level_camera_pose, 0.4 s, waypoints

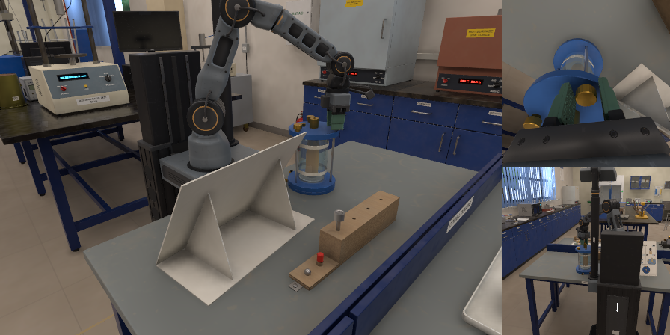R 265 277 989, 0 100 0, 6 0 -100, 36. Base. Camera 1334, -1 39 92, 100 3 0
R566569497500600500506500400036 B500500500

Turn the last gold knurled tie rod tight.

R566569497500600500582500443036
